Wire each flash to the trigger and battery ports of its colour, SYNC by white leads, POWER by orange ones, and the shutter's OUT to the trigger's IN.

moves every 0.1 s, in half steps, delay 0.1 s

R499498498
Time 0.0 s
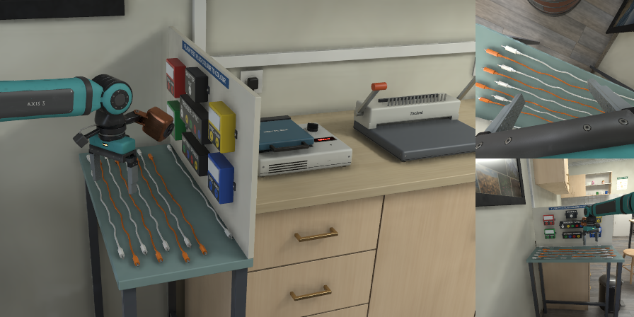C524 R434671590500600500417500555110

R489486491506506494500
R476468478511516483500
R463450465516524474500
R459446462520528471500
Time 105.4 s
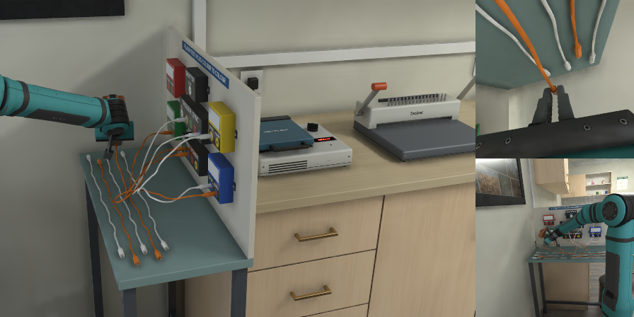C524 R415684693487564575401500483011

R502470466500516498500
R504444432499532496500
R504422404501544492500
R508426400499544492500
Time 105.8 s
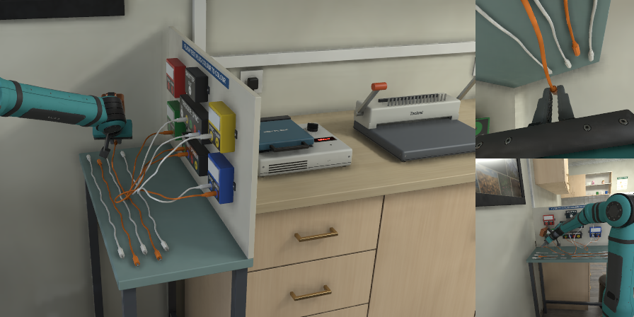C524 R416678685497565576400502495011

R515432402498544492500
R522436402498544492500
R525438400499546492500
R530442396498546492500
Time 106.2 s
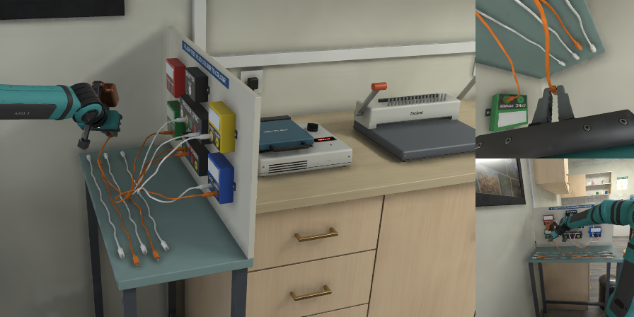C524 R419665667522565573403506524011

R535448397496546493500
R540454398495546491500
R545460401494546492500
R548466404493546492500
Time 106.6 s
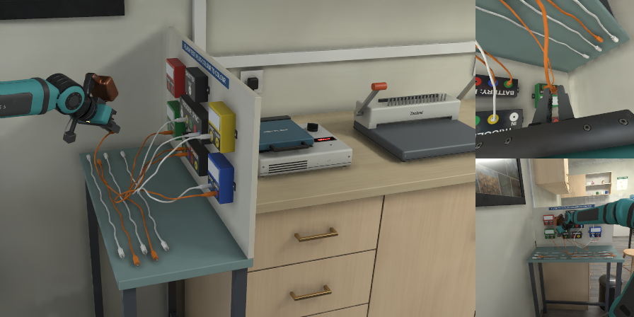C524 R426656648545564562414511550011

R555474408493546493500
R560482413494546492500
R568496420493544492500
R574510429492544494500
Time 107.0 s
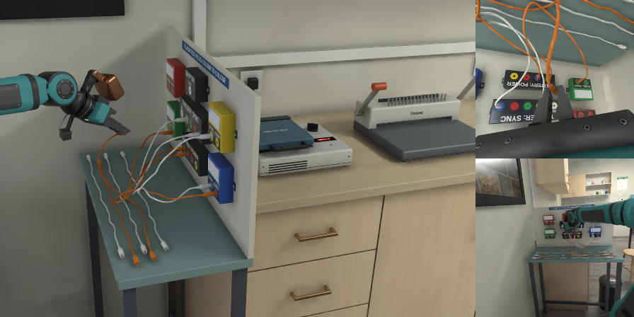C524 R436651631563564544433516572011

R583534450491544495500
R593554470489542494500
R595574493489536495500
R592582508491528495500
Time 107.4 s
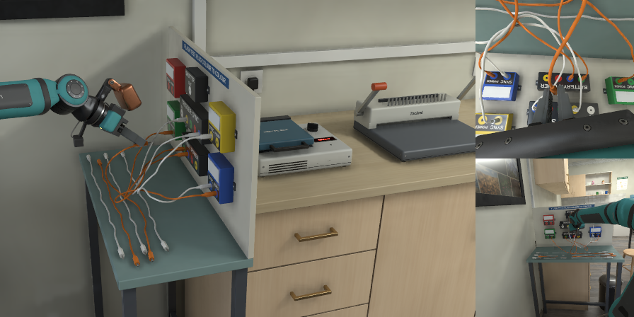C524 R452658622574563522455522586011

R590574517495516497500
R582556516
R555530509498502499500
hold
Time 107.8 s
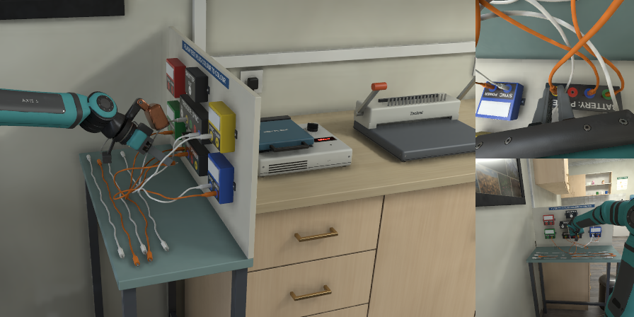C524 R468671625577563513464526590010

hold
hold
hold
hold
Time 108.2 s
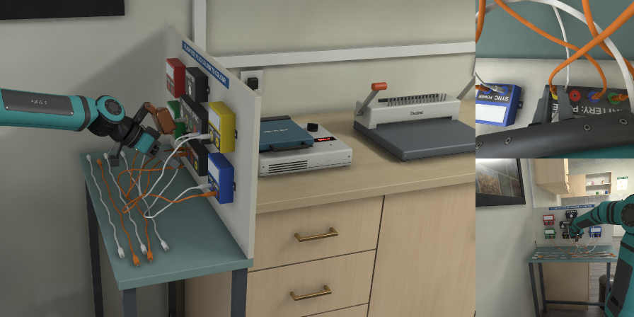C524 R469672625577563512464526590011

hold
hold
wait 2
R519498506501504498500
R537500510
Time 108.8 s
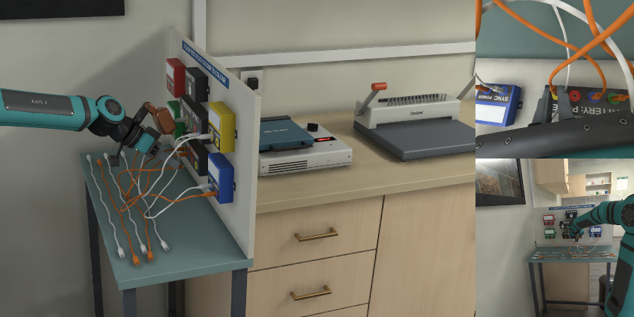C524 R470672625577563512464526590011

R540502513500504500500
R525498507
R514494503
R512496502
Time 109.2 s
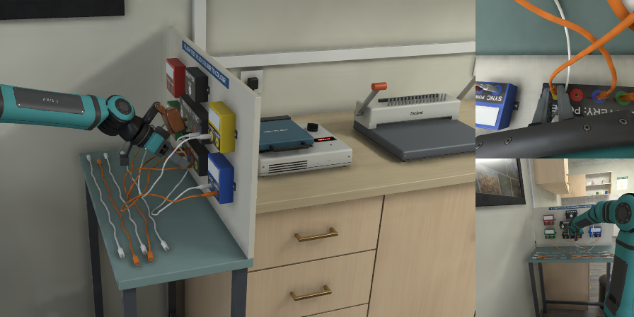C524 R476672627577562510467526591010

R519498507
R524498509
R521498508
hold
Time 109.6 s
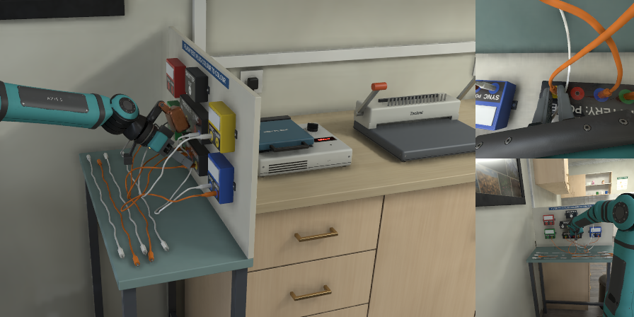C524 R479672628577563510467526591011

R502498501
R494498498
hold
hold
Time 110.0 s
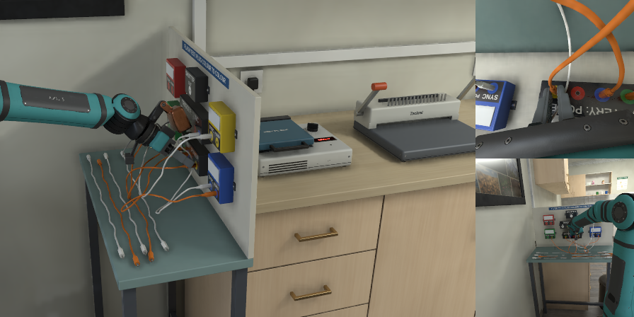C524 R479672628577563510467526591010

R494496498
hold
hold
R496496499500500500510
R498496499
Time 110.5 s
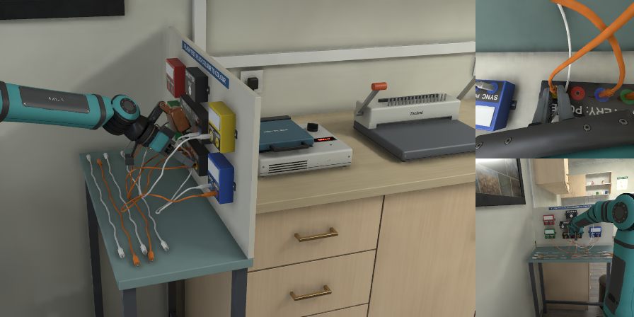C524 R479672628578562510467526591021

hold
R494494498
R472474496
R443448492502502501524
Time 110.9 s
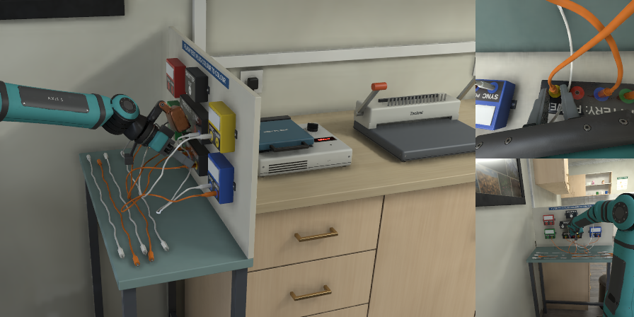C524 R477671628578562510467526591021

R418432485504506500500
R406434478506512502500
R401440469506518502500
R402444460508522502500
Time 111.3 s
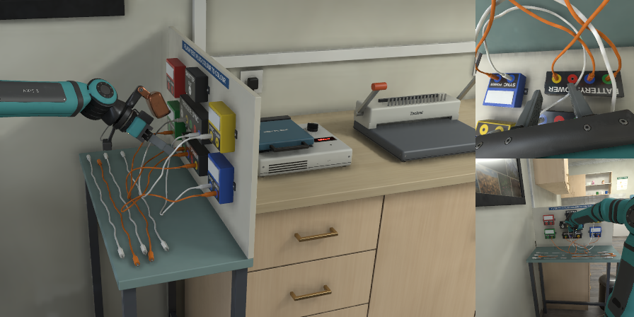C524 R460659624578562507473523593044

R408454442508530502500
R420466431510532502500
R449482449506524501500
R475492474
